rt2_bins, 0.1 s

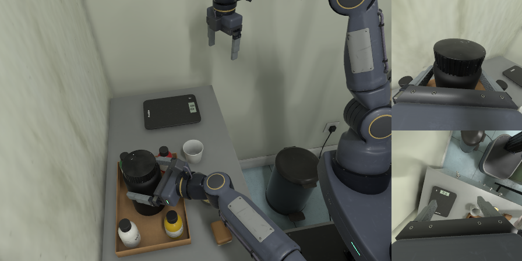R 405 -526 294, 0 1 -100, -46 89 0, 100. L 702 -189 138, 83 -50 -26, -52 -85 0, 110. Camera 616 251 771, -10 -67 -73, -98 17 -3

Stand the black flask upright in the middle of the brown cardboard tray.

0 128 128 128 128 128 128 23 118 134 133 128 128 128 0
